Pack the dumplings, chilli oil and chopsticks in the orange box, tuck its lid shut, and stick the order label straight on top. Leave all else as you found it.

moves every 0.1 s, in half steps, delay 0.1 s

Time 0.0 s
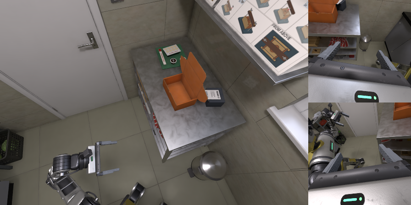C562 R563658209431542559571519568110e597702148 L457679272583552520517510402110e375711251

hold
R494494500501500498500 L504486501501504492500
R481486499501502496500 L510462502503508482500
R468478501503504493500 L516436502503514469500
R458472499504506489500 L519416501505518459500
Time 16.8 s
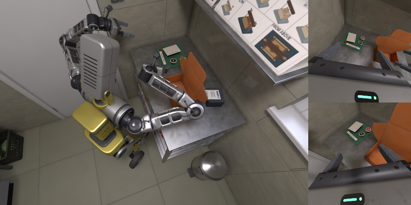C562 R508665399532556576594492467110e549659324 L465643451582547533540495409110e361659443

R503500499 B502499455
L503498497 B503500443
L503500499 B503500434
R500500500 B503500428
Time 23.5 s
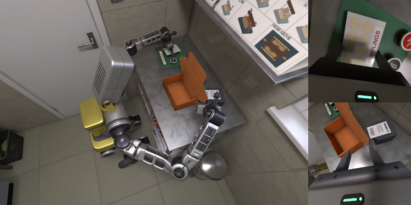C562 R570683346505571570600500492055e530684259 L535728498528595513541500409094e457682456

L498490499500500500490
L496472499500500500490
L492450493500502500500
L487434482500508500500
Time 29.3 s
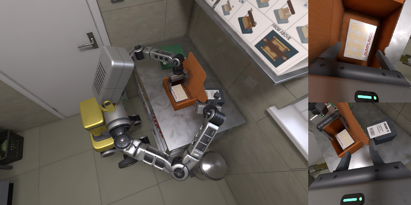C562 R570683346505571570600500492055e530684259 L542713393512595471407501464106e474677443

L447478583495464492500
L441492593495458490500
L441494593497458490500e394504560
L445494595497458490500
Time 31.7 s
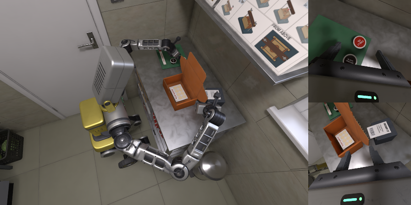C562 R570683346505571570600500492055e530684259 L553714469558577528544500410095e450682460

L530542518
L533548519
L532544518
L527536514
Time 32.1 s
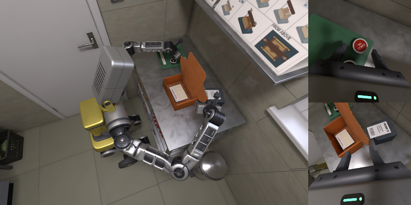C562 R570683346505571570600500492055e530684259 L558722472558577528544500410076e454685458

L520524510
L513516505
hold
hold
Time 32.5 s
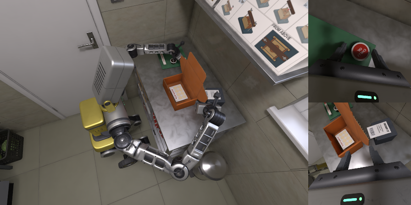C562 R570683346505571570600500492055e530684259 L563728475558577528544500410076e459687455

hold
L500500500
L500500500500500500460
L500500500500500500460
L500500500500500500460
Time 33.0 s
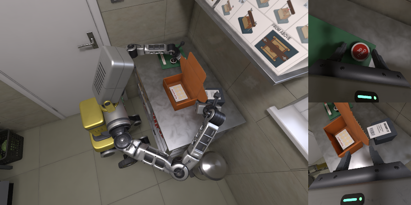C562 R570683346505571570600500492055e530684259 L563728475558576528544500410071e459688455

L500500500500500500490
L500498500500500500490
L496482499500500500490
L491462495
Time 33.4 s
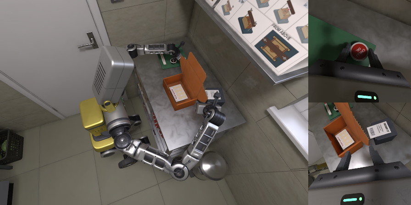C562 R570683346505571570600500492055e530684259 L563728474558577528544500410052e459688455

L485444490
L476436484
L459440467499502502500
L443450446500506500500
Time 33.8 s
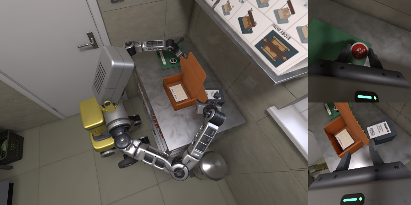C562 R570683346505571570600500492055e530684259 L559715472558576528544500410052e456683457

L433464434500506500500
L429472428499506502500
L428476424499506502500e449486517
L432476421500506500500
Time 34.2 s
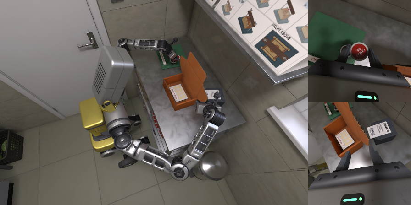C562 R570683346505571570600500492055e530684259 L544708457559576526539500408052e445680462

L444482415499508502500
L462486409497508501500
L485490403497506501500
L505492401500504500500
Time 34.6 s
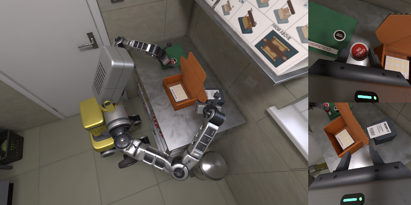C562 R570683346505571570600500492055e530684259 L534703439560576522535500406052e440678463

L521498405500504500500e566482472
L530502409500504500500e570484467
L536502411500504500500e572486461
L536502411500504500500e573488455
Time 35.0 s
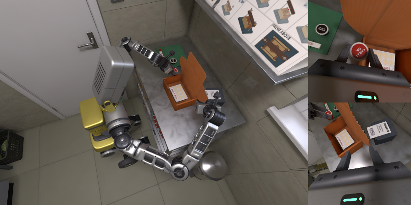C562 R570683346505571570600500492055e530684259 L538703419561577521532500405052e452675458

L536502411500504500500e570488450
L534502415498504499500e565490447
L530502426498504499500
L521500444
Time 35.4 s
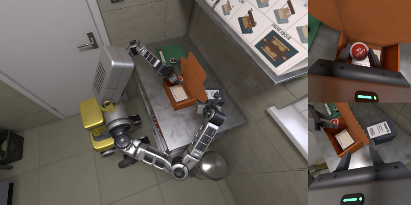C562 R570683346505571570600500492055e530684259 L546704400561577519530500405052e467672448

L511500470
L504500491
hold
L500500500
L502502501
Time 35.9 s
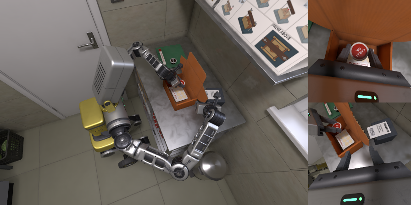C562 R570683346505571570600500492055e530684259 L548704394561577519529500404052e473672442

L507514505
L512530507
L514548509
L512558507
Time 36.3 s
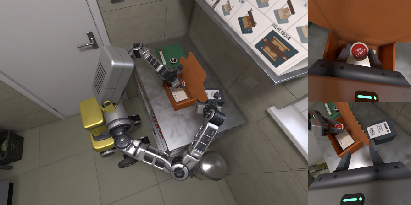C562 R570683346505571570600500492055e530684259 L550708395561577519529500404052e473674443

L507556505
L502548501
L500534500
L500522500
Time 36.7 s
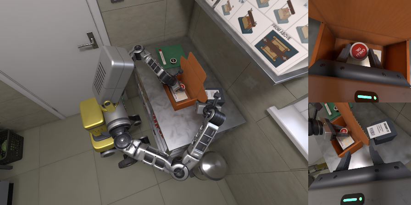C562 R570683346505571570600500492055e530684259 L551719396561577519529500404052e473680443

hold
hold
hold
L500500500500500500517
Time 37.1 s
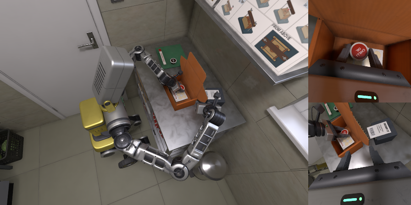C562 R570683346505571570600500492055e530684259 L551721396561577519529500404052e473681443

hold
hold
hold
L500490500
L500472500
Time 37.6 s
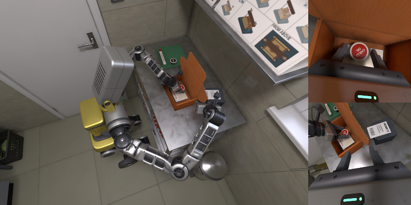C562 R570683346505571570600500492055e530684259 L551721396561577519529500404069e473681443

L496452499
L489434496e497460497
L479430511503508503500
L465442540505518508500
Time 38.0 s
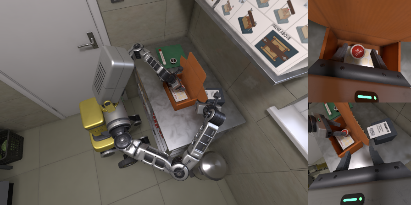C562 R570683346505571570600500492055e530684259 L550712396561577519529500404069e473676443

L459464570508528514500
L456482588509534516500
L457494597511538517500
L456498599510538519500
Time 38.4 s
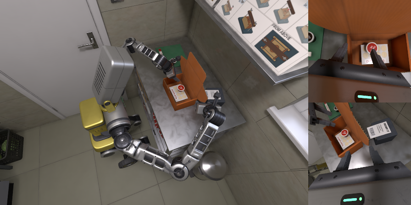C562 R570683346505571570600500492055e530684259 L541703411557582510507507401069e460673453

L456498601512540519500
L456498601512542519500
L461500598511544521500
L465506594513546522500
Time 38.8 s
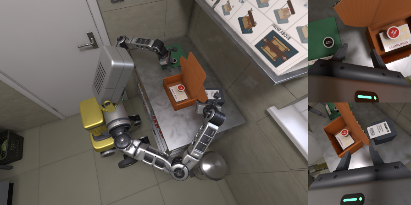C562 R570683346505571570600500492055e530684259 L531702433547588501475514404069e445675461

L470510585515548523500
L475512578515548523500
L481514572513548522500
L483516566513548522500
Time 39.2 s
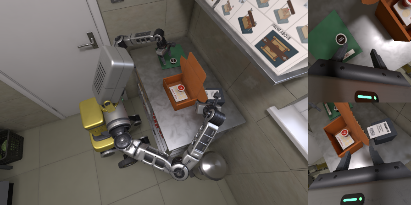C562 R570683346505571570600500492055e530684259 L525704451531595496441515420069e440676463

L484518565513548522500
L485516567515548523500
L485516567515548523500
L485514567513548522500
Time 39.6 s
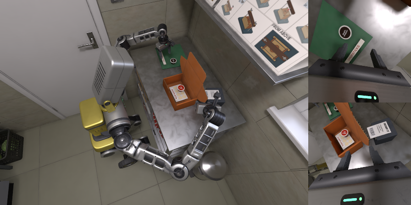C562 R570683346505571570600500492055e530684259 L522708465514599497415510448069e445676461

L486514561512542519500
L489512551511536517500
L494508534508524512500
L496502516
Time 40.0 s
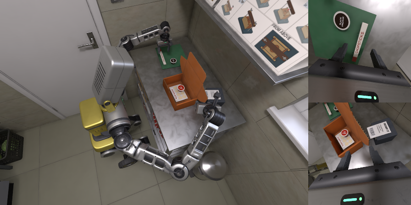C562 R570683346506571570600500492055e530684259 L519711478500600502403500475069e451674459

L499500504502502501500
hold
hold
L501518498500502500465
L500538500
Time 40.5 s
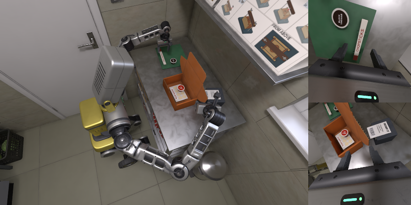C562 R570683346505571570600500492055e530684259 L519711479499600503403500477069e452674458

L500556500
L500562500
L499558502500502500500
L499548502
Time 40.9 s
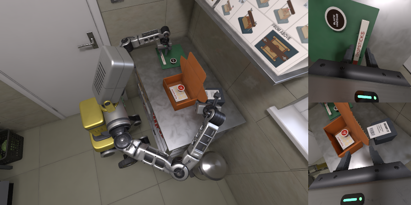C562 R570683346505571570600500492055e530684259 L519721478499600503402500478034e450679459

L500534500
L500520500
L500510500
hold
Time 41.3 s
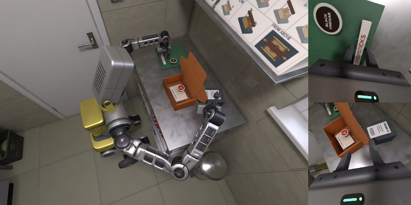C562 R570683346505571570600500492055e530684259 L519729479499600503402500479034e450682460

hold
hold
L499498502500500500466
Le500492500
L500500500
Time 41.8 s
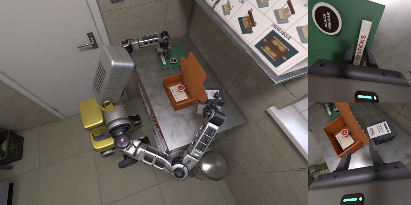C562 R570683346505571570600500492055e530684259 L519730479499600503402500479021e450682460

hold
L500492500
L500472500
L501452498
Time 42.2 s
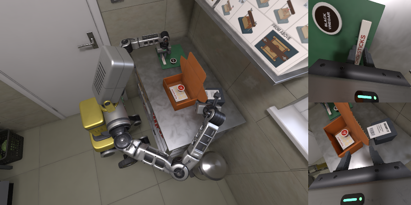C562 R570683346505571570600500492055e530684259 L519729479499600503402499479021e449681460

L502436494
L505434476500498500500
L507440447500496500500
L511456421500494500500
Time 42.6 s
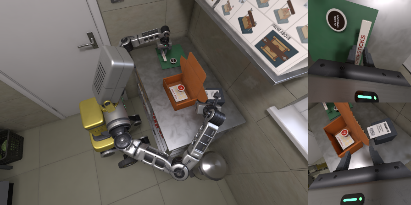C562 R570683346505571570600500492055e530684259 L519717477499600503402500478021e451676459

L515470405500494500500
L517480399500494500500
L517484398500496500500e520486486
L517486399500496500500e522474482
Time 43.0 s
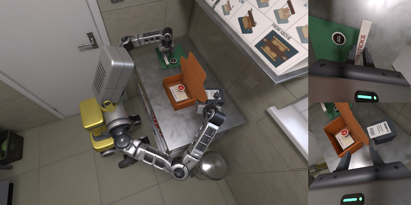C562 R570683346505571570600500492055e530684259 L522709458499600504403500474021e453673458

L518488400498496499500e527474478
L520492403498496499500e533482476
L521496405498496499500
L522498408500496500500
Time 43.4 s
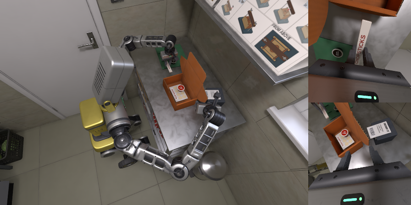C562 R570683346505571570600500492055e530684259 L526707436499600504404500471021e459669453

L522500408
L522502408500498500500
L524502409498498499500
L523502410498498499500
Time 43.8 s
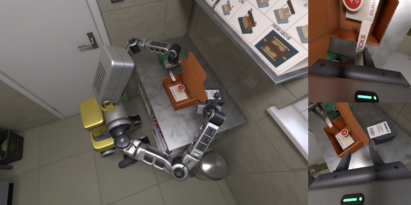C562 R570683346505571570600500492055e530684259 L530707419499600504405500469021e468667446

L524502409
L524502409500498500500
L524502409
L520500418498498499500
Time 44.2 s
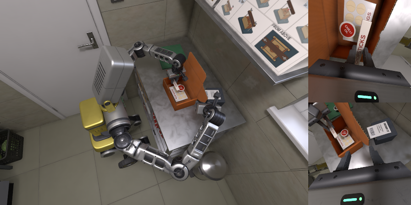C562 R570683346505571570600500492055e530684259 L536707396498600504405500468021e478666434

L517500434498498499500
L510500457
L505502481
L501500496
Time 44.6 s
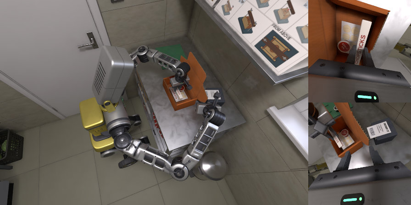C562 R570683346505571570600500492055e530684259 L539707383498600503406499466021e484666424

L500500500
hold
L500508500
L501524498
L501542496
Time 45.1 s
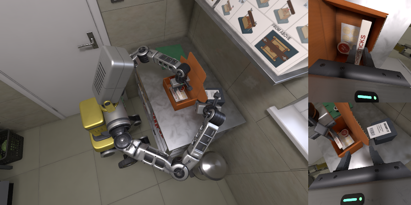C562 R570683346505571570600500492055e530684259 L539708381499600503406500466021e484666424

L501556496
L503558499
L500552500
L500540500
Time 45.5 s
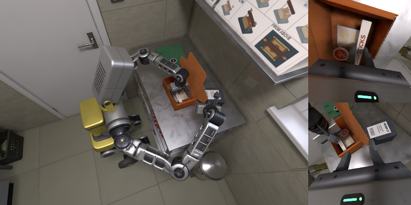C562 R570683346505571570600500492055e530684259 L540718381498600503406499466021e485671425

L500526500
L500514500
hold
hold
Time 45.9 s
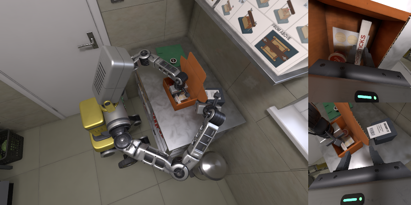C562 R570683346505571570600500492055e530684259 L539725381498600503406500466021e485674426

hold
L500500500500500500512
hold
hold
hold
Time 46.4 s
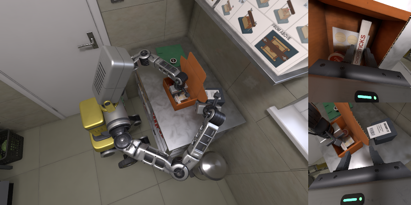C562 R570683346505571570600500492055e530684259 L539725381499600503406500466033e485674426

L500490500
L500472500
L500450500
L500430500
L498420512497498497500
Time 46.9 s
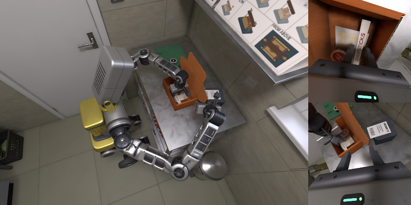C562 R570683346505571570600500492055e530684259 L540719381499600503406500466033e485672425

L492422533491494495500
L488438560483490489500e455478562
L484458582476488484500
L482470594472486483500
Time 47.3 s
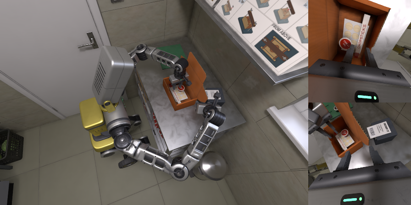C562 R570683346505571571600500492055e530684259 L538703387503600496407502463033e480665431

L480472597472486483500
L481472595472486483500
L481472595470484482500
L482472598470484482500
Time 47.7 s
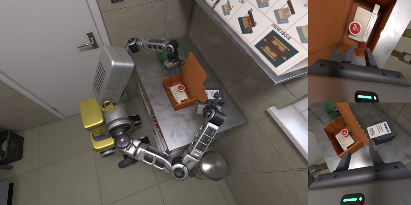C562 R570683346505571570600500492055e530684259 L534697408518596477412505452033e463669450

L482470598470486482500
L491468593468484482500
L505468583464480478500
L518470565464480478500
